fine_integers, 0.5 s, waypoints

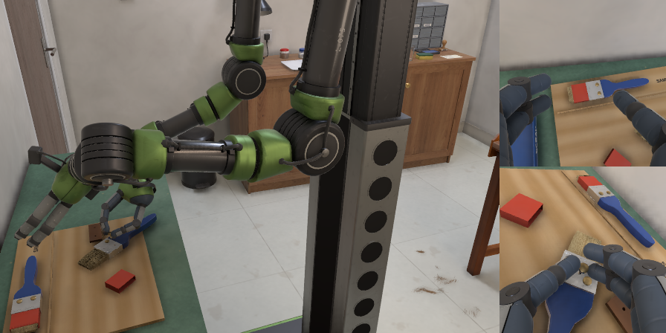R 490 -66 61, 64 62 -46, 77 -51 39, 4, tips 0 -11 145, 12 9 146, -12 11 147. L 606 146 243, 68 -18 -71, -26 -97 0, 61, tips 0 39 146, 12 -39 147, -12 -39 147. Base. Camera 472 885 677, -30 -84 -45, -94 34 -1
48999,-6648,6100,-20903,-14651,-15352,420,0,-1105,14481,1152,923,14619,-1151,1126,14670,60590,14638,24319,27916,-3641,11575,6062,0,3921,14601,1151,-3851,14679,-1152,-3851,14679,0,0,0

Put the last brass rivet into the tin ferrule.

48137,-5250,5886,-20848,-14616,-15385,110,0,-969,14422,1151,948,14622,-1151,880,14580,60675,14621,24280,27916,-3640,11567,6128,0,3914,14606,1151,-3864,14661,-1152,-3863,14661,0,19,2
